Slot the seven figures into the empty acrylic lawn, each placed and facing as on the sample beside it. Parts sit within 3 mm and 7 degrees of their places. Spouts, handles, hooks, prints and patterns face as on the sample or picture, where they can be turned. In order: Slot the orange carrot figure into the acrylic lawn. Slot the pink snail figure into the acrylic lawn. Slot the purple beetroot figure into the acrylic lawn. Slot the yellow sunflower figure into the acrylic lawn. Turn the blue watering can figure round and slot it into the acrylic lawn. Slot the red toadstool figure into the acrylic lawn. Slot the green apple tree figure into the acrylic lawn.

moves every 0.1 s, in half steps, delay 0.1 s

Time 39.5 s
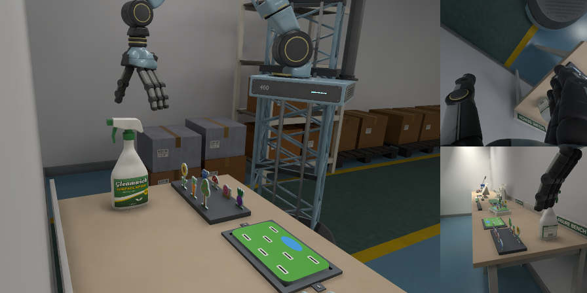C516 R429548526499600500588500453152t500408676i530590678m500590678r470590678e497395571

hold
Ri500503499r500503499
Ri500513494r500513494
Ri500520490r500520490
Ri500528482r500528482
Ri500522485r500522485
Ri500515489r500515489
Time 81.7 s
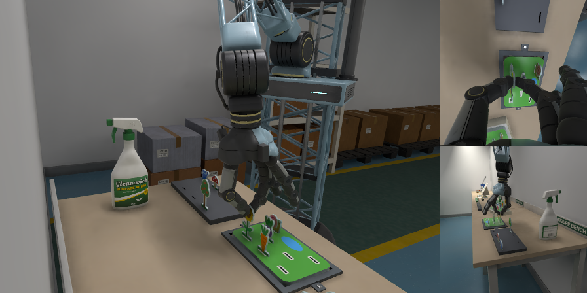C516 R517583405511599505587488547000t500489674i530598675m500509677r470598675e504440490

hold
R500514500
hold
hold
R501518502
R501522502
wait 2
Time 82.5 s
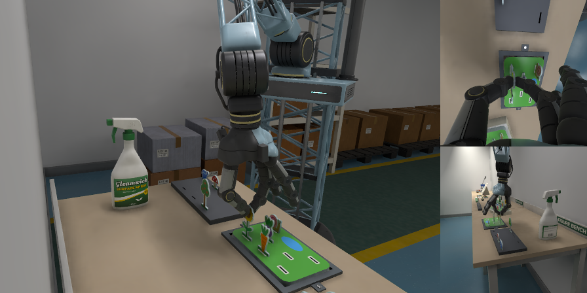C516 R517583405511599505587488547000t500490674i530598675m500509677r470598675e503440490

R503514500
R503508500t500517492m500471485
R501504502t500506498m500490496
R500502500t500500499m500499500
R500502500t500500499m500501500
Rt500499499
hold
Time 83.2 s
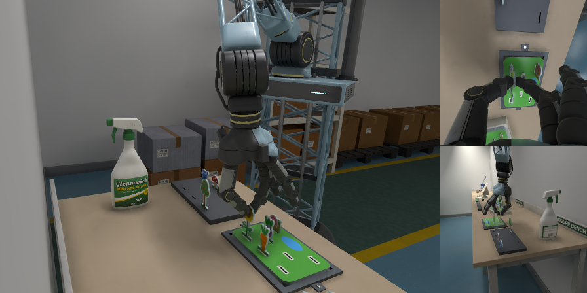C516 R517583405511599505587488547000t500488674i530598675m500512678r470598675e504440490

Rt500497500m500501499
Rt500494501i500509495m500505500r500509495
Rt500492501i500515491m500507500r500515491
Rt500494502i500516490m500505501r500519487
R500492500t500497501i500514490r500517488
R500482500i500512491r500512491
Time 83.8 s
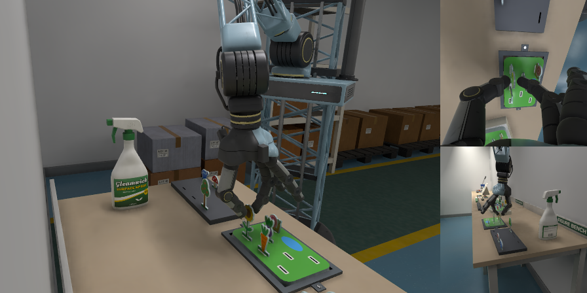C516 R517583405511599505587488548013t500481675i530613667m500518678r470614666e504440490

R498470510i500510492r500508494
R492466525
R484468550i500503497r500502498
R474478576
R466488598i500501499
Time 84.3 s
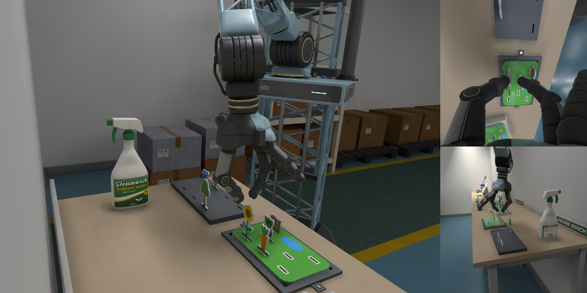C516 R515576411510599505587489547014t500480676i530623658m500518678r470624658e503433495

R461494607i500504496
R462496611
R462496611i500504496
R464498610501500502500
R463500609
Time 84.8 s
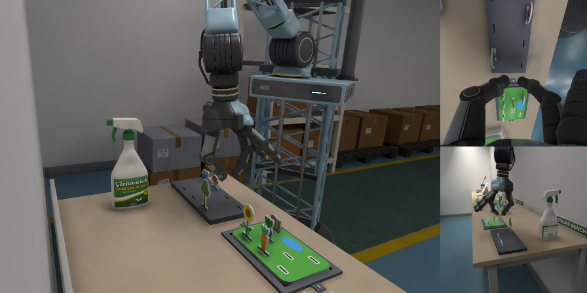C516 R505575441510599504587489548014t500480676i530622659m500518678r470624657e497419514

R464504610
R462506611
R463510609
R463514606
R466522600
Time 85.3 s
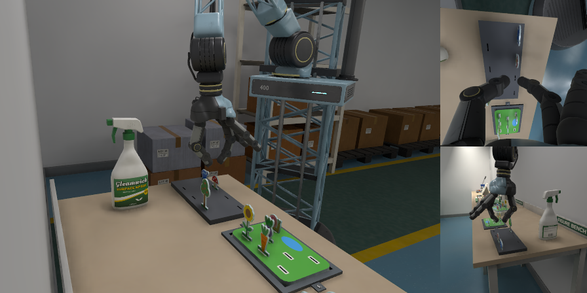C516 R497576465510599504587490548014t500480676i530622659m500518678r470624657e494412527

R470528592
R476532574
R484532550501500502500
R489528527
R497522513
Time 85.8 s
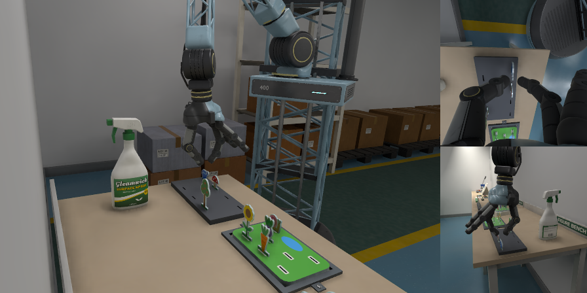C516 R490583484509599505587490548014t500480676i530622659m500518678r470624657e489412535

R498514504
R500506500
hold
hold
hold
hold
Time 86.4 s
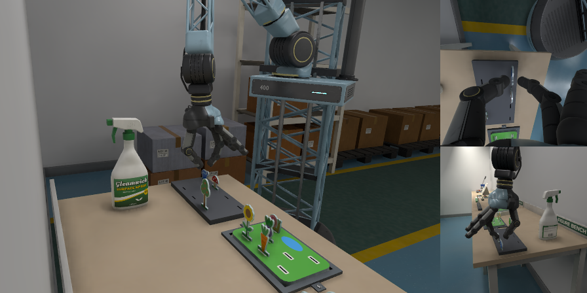C516 R490586485509599505587490548014t500480676i530622659m500518678r470624657e488413534

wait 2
R500508500
R500516500
R500524500
R500526500
R501524502
R500520500t500501500i500503498m500498500
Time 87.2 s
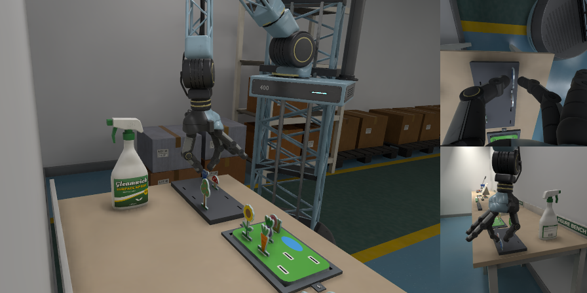C516 R490590485509599505587490548014t500480676i530622659m500518678r470624657e487416531

R500512500t500504500m500495500
R500508500
Rt500504500m500495500
Rt500504500m500495500
Rt500504500m500495500
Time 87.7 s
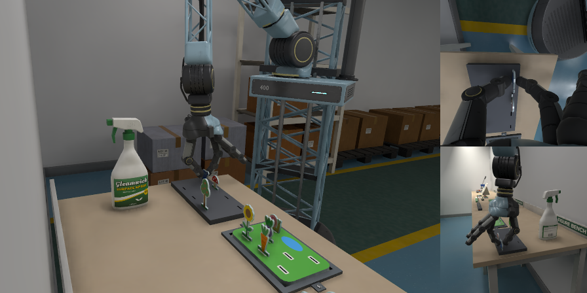C516 R490593485509599505587490548006t500484676i530624657m500513678r470624657e486418529

Rt500504500m500495500
Rt500504501m500499500
Rt500504498i500499501m500492496
Rt500513493i500494505m500477488r500495504
R500494500t500521488i500493506m500464479r500493506
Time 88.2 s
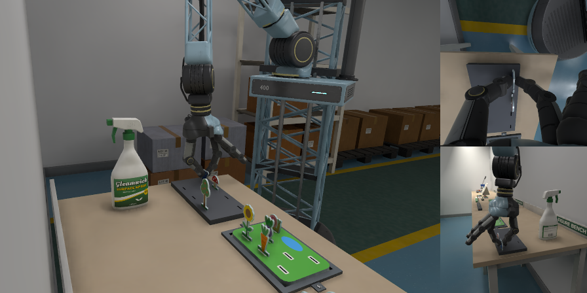C516 R490593485509599505587490548000t500487676i530624657m500511679r470624657e486418529

R500482500t500523487i500492506m500462476r500493506
R502464496500502500500i500492506m500463477r500492506
R505446491500508500500t500523488i500492506r500492506
R511436478500522500500i500492505r500492506
R519434461500538500500i500492505r500492505
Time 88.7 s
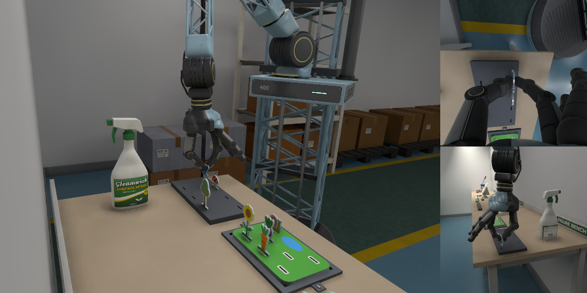C516 R491585484509599505589490544000t500489675i530612666m500508677r470613666e490412534

R527438444502552499500i500492505r500492505
R533446434500560500500i500492505r500492505
R535454429500566500500i500492505r500492504
R537464425499570498500i500492504
R536470424499572498500
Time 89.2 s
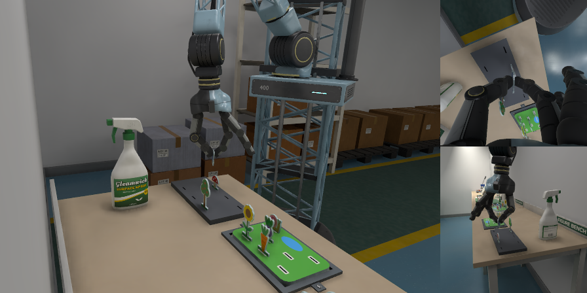C516 R498571468510599500599490497000t500489675i530601674m500508677r470601674e502404530

R537476425500572500500i500496502r500495502
R539480424500570500500e563490451
R540484423500570500500e563492448
R537488423499572498500e563496448
R539492424500572500500e566500448
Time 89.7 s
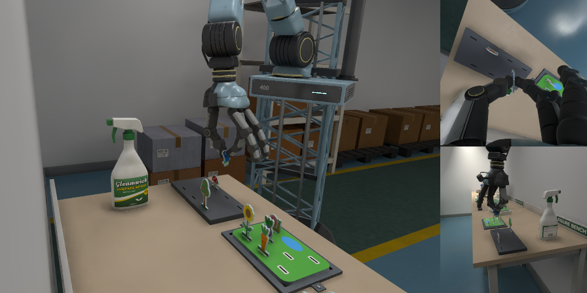C516 R506566451509599494582489444000t500489675i530596676m500508677r470595676e514402520

R539496424498572501500e568504447
R539498424498572501500e572508446
R539500424498572501500
R539504424500570500500
R540508423500570500500
